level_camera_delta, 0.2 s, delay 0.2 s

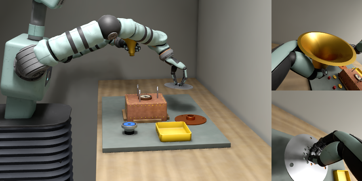R 180 380 1617, -1 100 0, 90 1 -43, 7, tips 13 30 104, 20 49 106, 5 49 105. L -22 285 1970, 9 31 -95, -100 0 -9, 28, tips 13 -19 104, 20 -58 105, 5 -59 105. Base. Camera 1363, 0 25 97, 100 1 0

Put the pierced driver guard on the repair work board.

R522580511500500499493t501506499i499496499m500497499 L500500500500500500485t501487497i499505499m500507497 B500500500
